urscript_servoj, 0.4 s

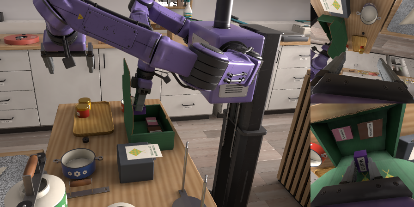R joints 119 11 65 118 -62 -74 119, 369 26 138, 19 0 -98, -4 100 -1, 34. L joints 107 49 93 67 -13 -117 -24, 580 250 372, 0 -59 -81, 100 1 0, 94. Torso joints 748. Base. Camera 476 998 603, -16 -89 -42, -99 16 3
servoj([2.0842, 0.1874, 1.1297, 2.0525, -1.0878, -1.2904, 2.0824]) # right
rq_move(163) # right
servoj([1.8710, 0.8568, 1.6293, 1.1671, -0.2232, -2.0377, -0.4245]) # left
rq_move(0) # left
set_torso([0.748])
set_base([0.000, 0.000, 0.0000])

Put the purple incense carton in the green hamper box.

servoj([2.0598, 0.1684, 1.1068, 2.0455, -1.1323, -1.2632, 2.0937]) # right
rq_move(169) # right
servoj([1.8707, 0.8563, 1.6293, 1.1660, -0.2228, -2.0380, -0.4249]) # left
set_base([0.000, 0.000, 0.0005])
